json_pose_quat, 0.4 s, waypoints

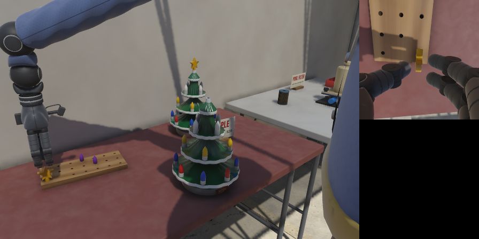R 941 -19 843, 0 0 -100, -90 44 0, 23, tips 0 -24 176, 15 22 178, -15 22 178. Base. Camera 157 336 1268, 55 -75 -37, -81 -59 0
{"arm": {"position": [0.941, -0.019, 0.843], "rotation": [0.000, 0.530, -0.848, -0.002], "gripper": 0.023, "thumb": [0.000, -0.024, 0.176], "index": [0.015, 0.022, 0.178], "middle": [-0.015, 0.022, 0.178]}, "base": [0.000, 0.000, 0.000]}

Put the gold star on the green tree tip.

{"arm": {"position": [0.941, -0.018, 0.800], "rotation": [0.000, 0.527, -0.850, 0.002], "index": [0.015, 0.021, 0.178]}}
